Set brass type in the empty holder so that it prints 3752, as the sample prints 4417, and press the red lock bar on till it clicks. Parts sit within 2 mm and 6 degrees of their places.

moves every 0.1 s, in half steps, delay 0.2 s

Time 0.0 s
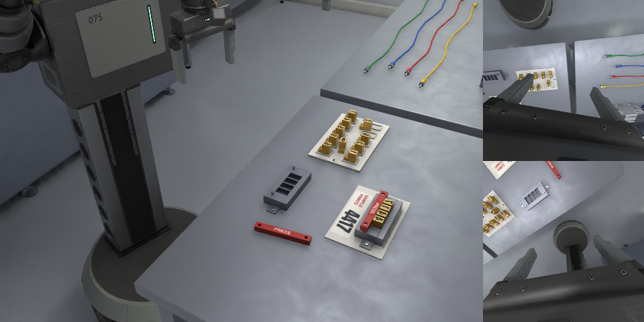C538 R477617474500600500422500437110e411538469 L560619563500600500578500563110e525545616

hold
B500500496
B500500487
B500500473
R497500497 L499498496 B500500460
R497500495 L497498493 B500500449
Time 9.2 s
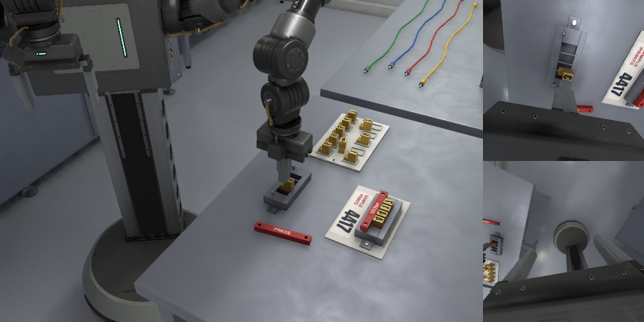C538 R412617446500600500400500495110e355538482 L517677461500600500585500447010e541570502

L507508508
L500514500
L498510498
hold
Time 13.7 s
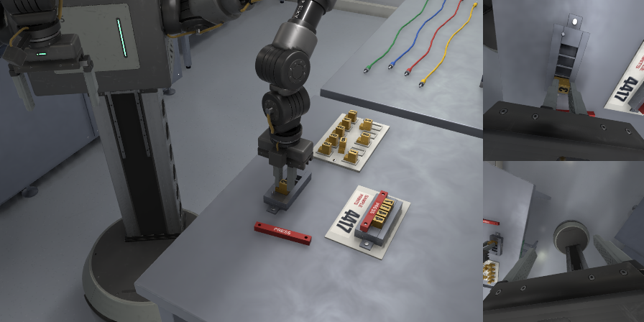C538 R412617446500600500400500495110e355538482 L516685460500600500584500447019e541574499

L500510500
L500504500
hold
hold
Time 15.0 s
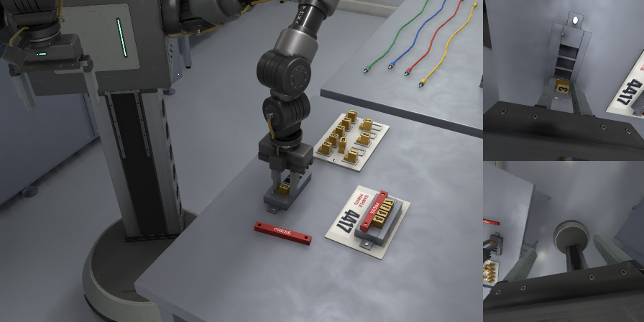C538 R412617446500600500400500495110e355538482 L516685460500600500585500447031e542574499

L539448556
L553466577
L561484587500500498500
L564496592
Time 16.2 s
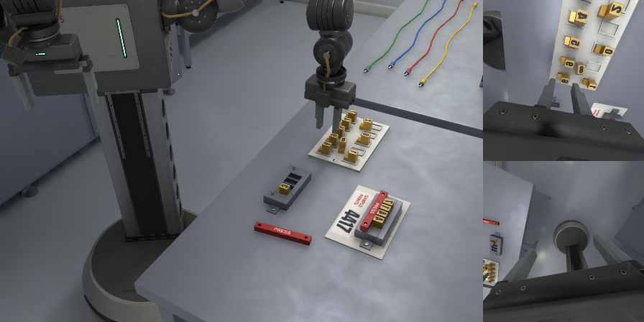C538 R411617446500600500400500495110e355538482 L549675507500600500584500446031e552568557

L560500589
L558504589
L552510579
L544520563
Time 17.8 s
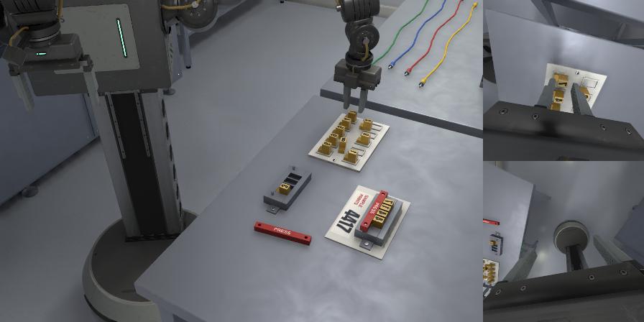C538 R412617447500600500400500495110e355538482 L568684535500600500584500446031e548568572

L500516500
L498506500
hold
hold
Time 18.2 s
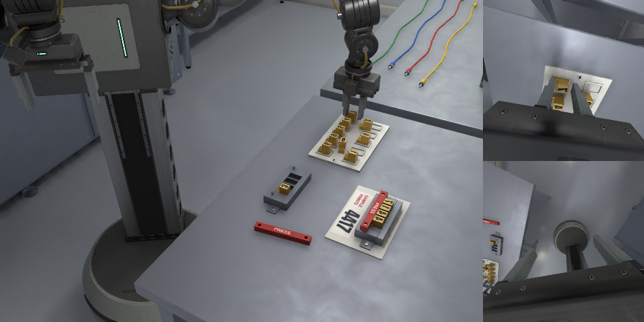C538 R412617447500600500400500495110e355538482 L568688535500600500584500446031e550571571

hold
L500500500500500500469
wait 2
L500498500
hold
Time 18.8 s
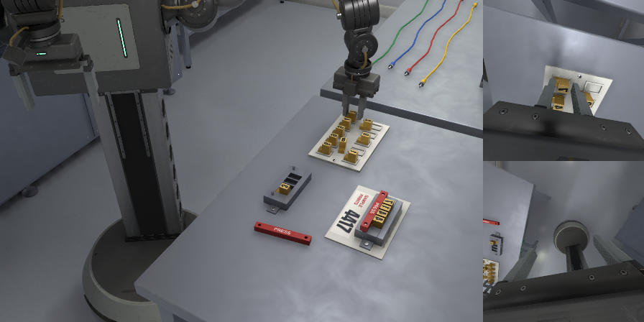C538 R412617447500600500400500495110e355538482 L568688535500600500584500446023e550571571

hold
L500492500
L500482500
L498466500
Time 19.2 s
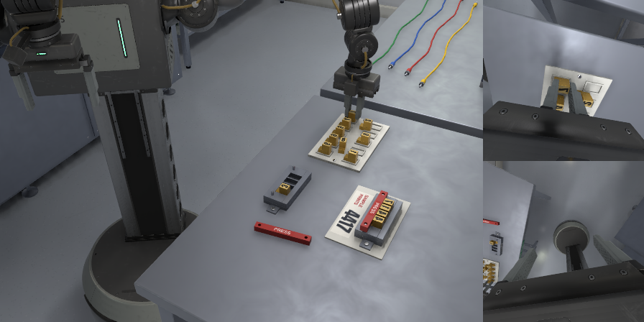C538 R412617446500600500400500495110e355538482 L568687535500600500584500446019e549570571

L498454502
L488446487
L472444461
L455456435
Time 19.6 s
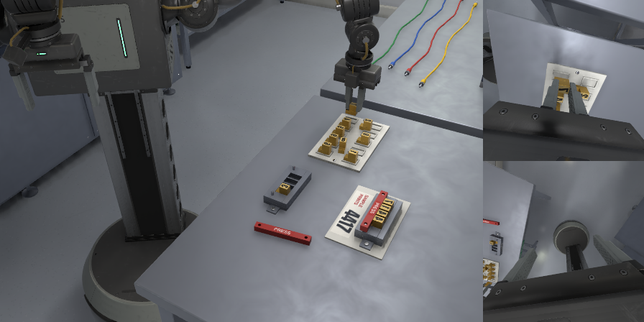C538 R412617447500600500400500495110e355538482 L567679534500600500584500446019e546565573

L443474416
L437490406
L435498404
L435500404
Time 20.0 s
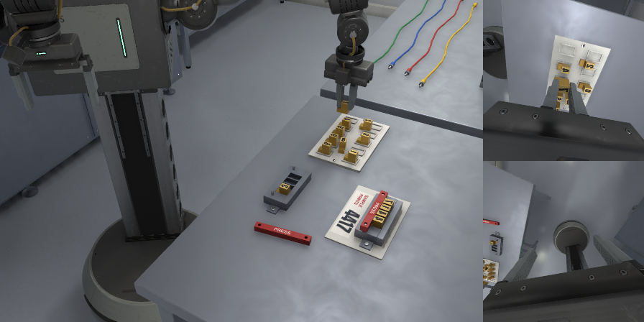C538 R412617446500600500400500495110e355538482 L555673516501600500584500446019e547563565

L435500406
L433500405e525530415
L433500405e517524405
L435498404e502512396
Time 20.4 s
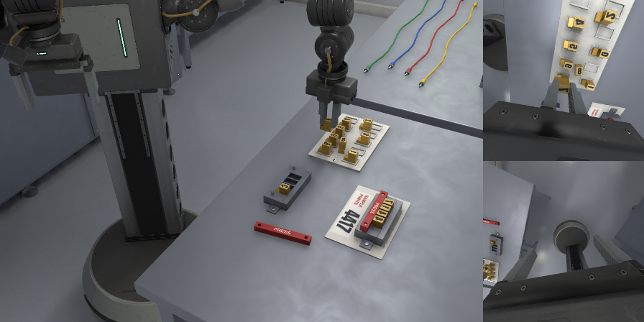C538 R412617447500600500400500495110e355538482 L543673499500600500584500446019e553569549

L435498404e486494388
L437498404498498502500
L437500406
L441506415
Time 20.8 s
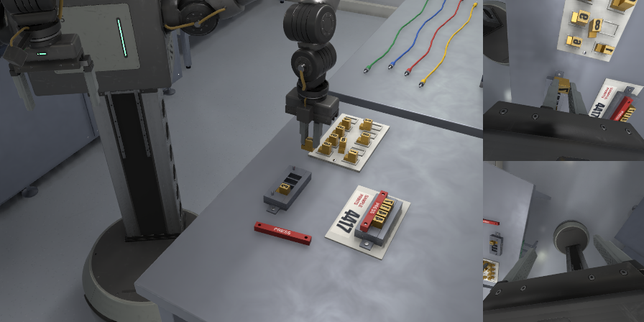C538 R412617446500600500400500495110e355538482 L528673477500600501585500447019e550569526

L448514429
L466518452
L487518477
L499514494
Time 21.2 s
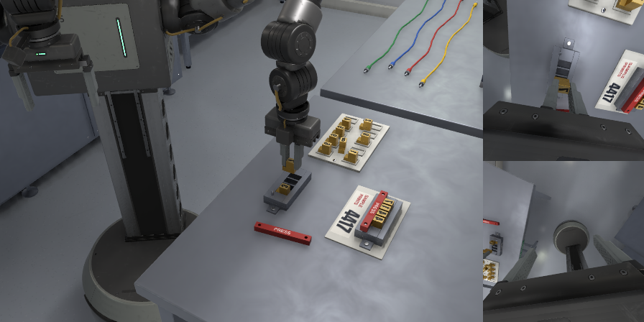C538 R411617446500600500400500495110e355538482 L519677465500600500585500447019e542567507

L502510500
L500504500
hold
hold
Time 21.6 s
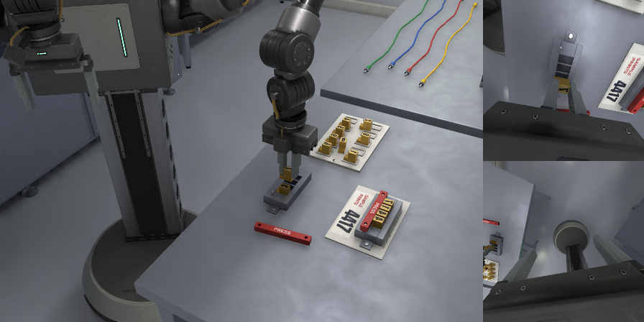C538 R412617447500600500400500495110e355538482 L519679464500600500585500447019e542568506

L500500500
hold
hold
L500510500
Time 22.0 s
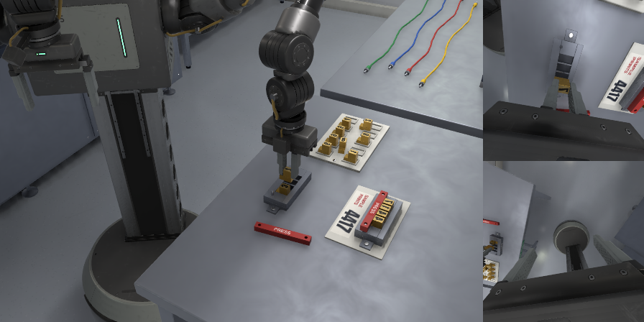C538 R412617446500600500400500495110e355538482 L519679464500600500585500447019e542568505

L500522502
L500526502
L500522500
L500518500
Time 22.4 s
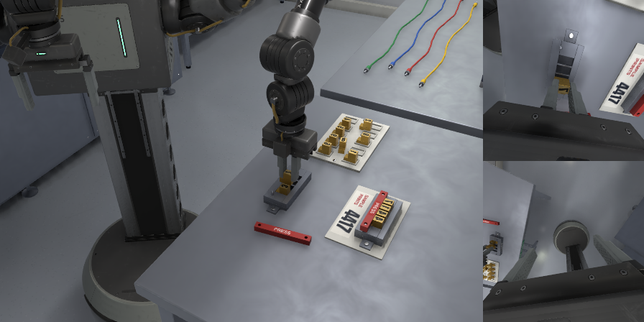C538 R412617446500600500400500495110e355538482 L519682465500600500585500447019e543571504

L500514500
L498516500
L498516500
L500510500
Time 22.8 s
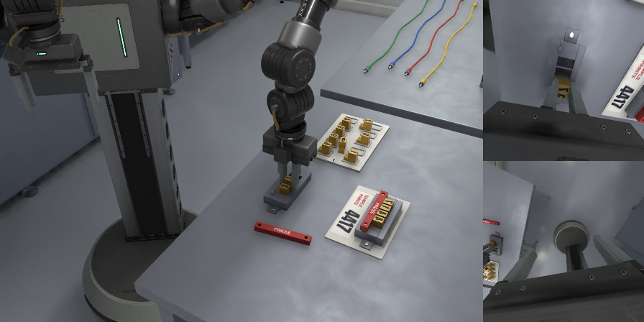C538 R412617447500600500400500495110e355538481 L519687464500600500585500447019e543573502

hold
hold
L500502502500500500515
L500502502500500500512
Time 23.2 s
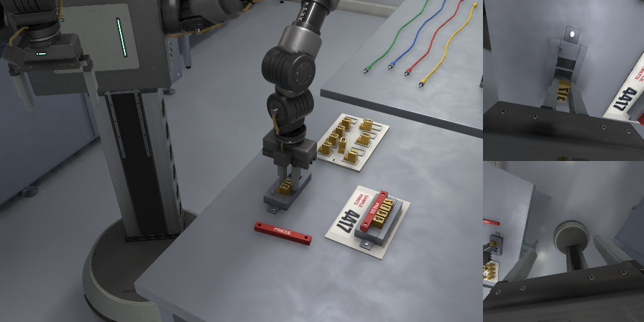C538 R412617447500600500400500495110e355538481 L519688464500600500585500447019e543574501

hold
L500500500
L500496500
L498482500
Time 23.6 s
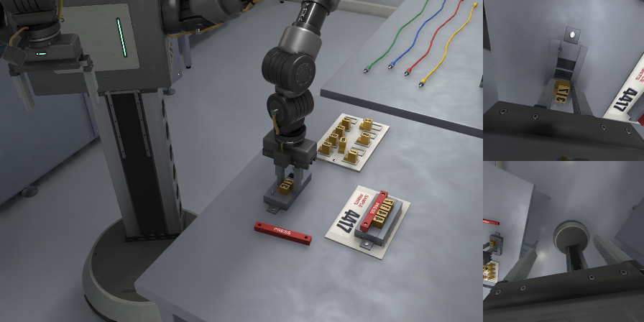C538 R412617446500600500400500495110e355538481 L519688465500600500585500447031e543574501

L502466502
L512450519
L528444539
L544456563
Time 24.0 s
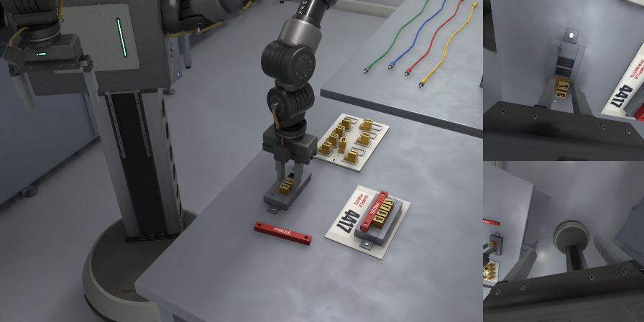C538 R412617446500600500400500495110e355538482 L520682466500600500585500447031e544570506

L554474579
L559490585
L561498585502500498500
L561502587e522520605
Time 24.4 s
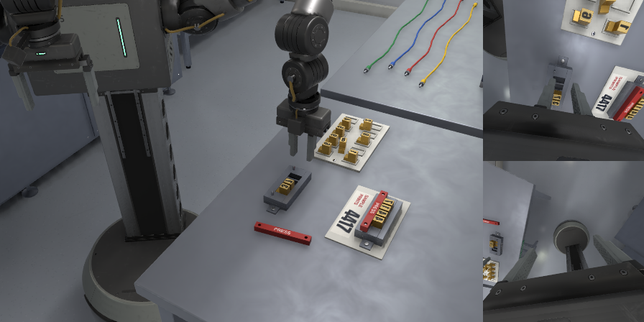C538 R412617447500600500400500495110e355538481 L530675480499600499585500447031e552571528

L560500589e506502602
L560500589e492482592
L560500589e482470582
L559504585e479468569
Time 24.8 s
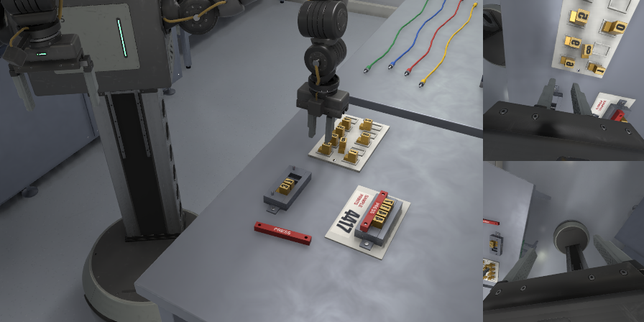C538 R412617447500600500400500495110e355538482 L545675500500600500584500447031e554573549

L555508577
L545516565
L536524551
L521526527
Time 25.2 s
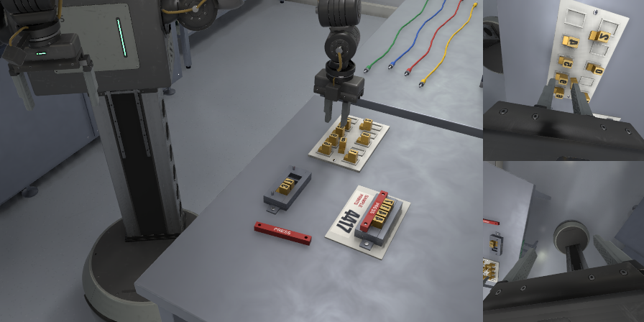C538 R412617447500600500400500495110e355538481 L554677514500600500585500447031e551568562

L506522510
L500512500
L498504500500498500500
hold
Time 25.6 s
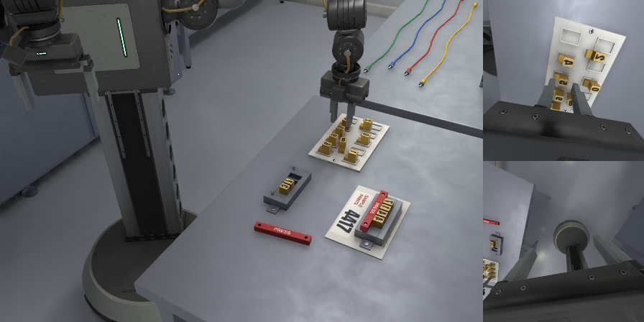C538 R412617446500600500400500495110e355538482 L557682517500600500585500447031e551570563

L500498500
hold
L500506500
L498518500
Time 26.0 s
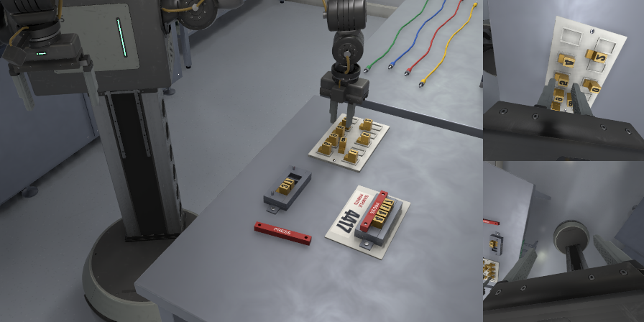C538 R412617447500600500400500495110e355538482 L557682517500600500585500447031e551570563

L498526500
L500530500
L500522500
L500512500
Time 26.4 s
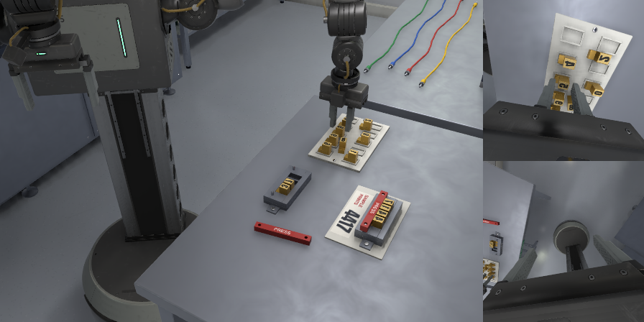C538 R412617447500600500400500495110e355538482 L557686517500600500585500447031e553573561

hold
hold
hold
L498498500500500500469
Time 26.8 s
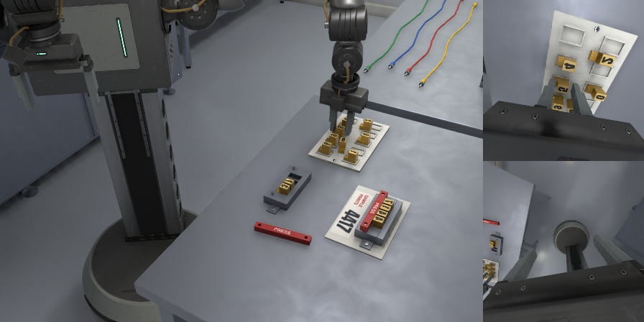C538 R412617447500600500400500495110e355538482 L557688517500600500585500447031e554574561

hold
hold
hold
L500498502
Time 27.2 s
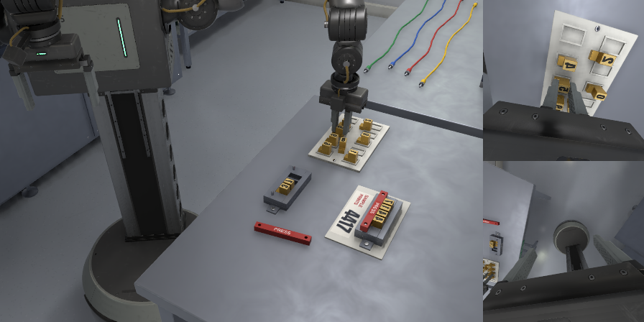C538 R412617447500600500400500495110e355538482 L557688517500600500585500447019e554574561

L500488500
L500476500
L500460500
L495448497
L481444475
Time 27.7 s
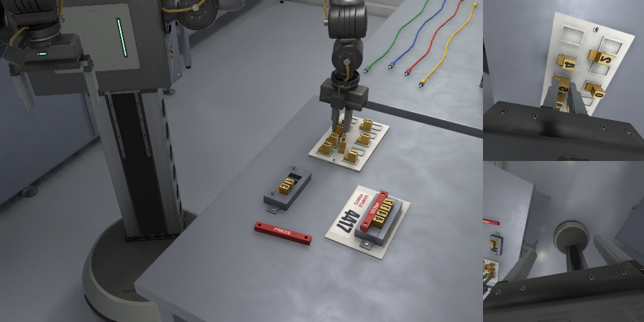C538 R412617446500600500400500495110e355538482 L557683517500600500585500447019e552571562

L464448449
L448466427
L441484415
L436494408
